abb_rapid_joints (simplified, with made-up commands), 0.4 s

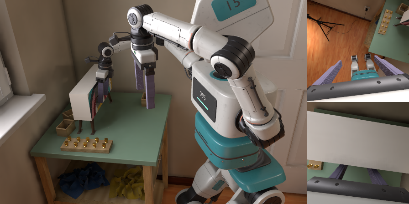R joints -36 111 32 90 101 -76 36, 472 -508 899, 15 -7 -99, -42 -91 0, 70. L joints 152 9 -115 75 -29 99 -123, 372 28 1162, 0 0 -100, 0 -100 0, 128. Torso joints 265. Base. Camera 568 879 1630, -22 -84 -49, -96 27 -4
T_ROB_R: MoveAbsJ [-35.9,111.1,31.7,89.7,101.3,-76.4,36.5], v10, fine, tool0;
T_ROB_R: g_MoveTo 70.0;
T_ROB_L: MoveAbsJ [151.8,8.6,-114.5,75.0,-29.4,98.7,-122.8], v10, fine, tool0;
T_ROB_L: g_MoveTo 128.0;
Set_torso [265.2];
Set_base [0.0,0.0,0.0];

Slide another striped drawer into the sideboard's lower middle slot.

T_ROB_R: MoveAbsJ [-36.4,111.5,31.8,89.1,101.5,-75.9,36.2], v10, fine, tool0;
